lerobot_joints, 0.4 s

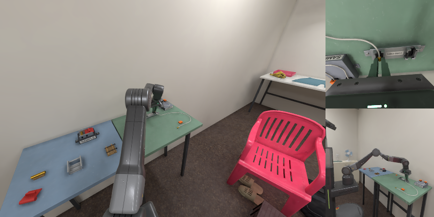R joints 31 62 34 13 68 141, 710 -417 44, 34 3 -94, -9 100 0, 8. Torso joints 346. Base. Camera -89 -46 591, 74 -42 -52, -49 -87 0
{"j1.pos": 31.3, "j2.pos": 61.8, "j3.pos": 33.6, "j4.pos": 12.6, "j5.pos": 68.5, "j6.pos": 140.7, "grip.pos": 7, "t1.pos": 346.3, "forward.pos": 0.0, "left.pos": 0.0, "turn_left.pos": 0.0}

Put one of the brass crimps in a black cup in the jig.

{"j1.pos": 31.3, "j2.pos": 62.2, "j3.pos": 33.9, "j4.pos": 12.6, "j5.pos": 67.8, "j6.pos": 140.5, "grip.pos": 5, "t1.pos": 346.3, "forward.pos": 0.0, "left.pos": 0.0, "turn_left.pos": 0.0}
